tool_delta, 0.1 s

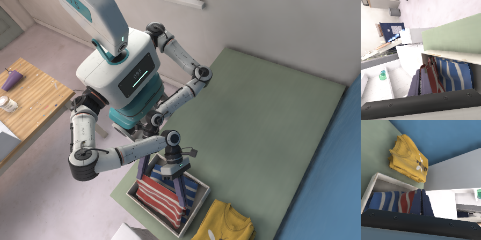R -163 865 134, 8 60 -80, -41 -71 -57, 3. L -350 870 249, -36 52 -78, 31 85 42, 4. Base. Camera 1004, -17 85 50, 98 20 0

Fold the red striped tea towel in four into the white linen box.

R503500496500500500497 L499497491500500500496 B500500500
